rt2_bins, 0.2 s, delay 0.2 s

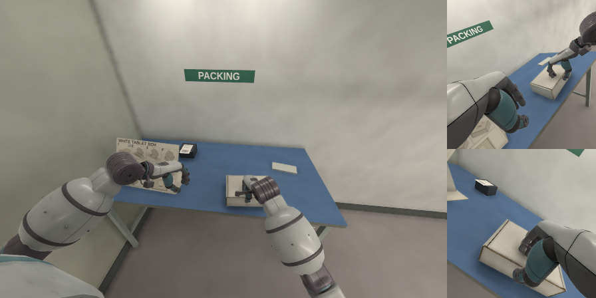R 645 54 900, 8 10 -99, 96 27 11, 44, tips 21 26 153, 29 92 154, 6 88 154. L 503 332 1036, 11 -19 -97, -96 25 -16, 24, tips 21 -36 153, 30 -80 154, 6 -81 154. Base. Head 17 36. Camera 129 26 1552, 78 23 -58, 29 -96 0

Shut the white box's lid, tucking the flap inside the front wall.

0 128 128 127 126 129 128 154 128 128 128 128 128 128 128 129 129 128 128 128 129 129 128 204 128 128 128 128 128 128 128 128 128 128 128 128 128 128
